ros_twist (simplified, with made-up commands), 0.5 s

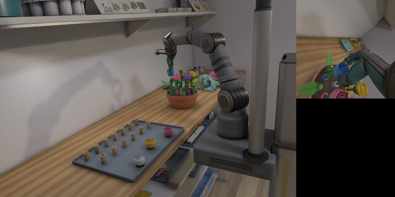R 495 -295 232, 0 1 -100, 37 -93 -1, 36, tips 13 14 104, 20 64 105, 5 63 105. Base. Camera -167 1029 524, 51 -81 -30, -85 -51 -8

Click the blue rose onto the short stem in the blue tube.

twist: {linear: {x: -0.001, y: 0.001, z: -0.044}, angular: {x: 0.00, y: 0.00, z: 0.00}}
gripper: {position: 0.022}
thumb: {thumb_x: 0.000, thumb_y: 0.000, thumb_z: 0.000}
index: {index_x: 0.000, index_y: 0.000, index_z: 0.000}
middle: {middle_x: 0.000, middle_y: 0.000, middle_z: 0.000}
cmd_vel: {linear: {x: 0.000, y: 0.000}, angular: {z: 0.000}}
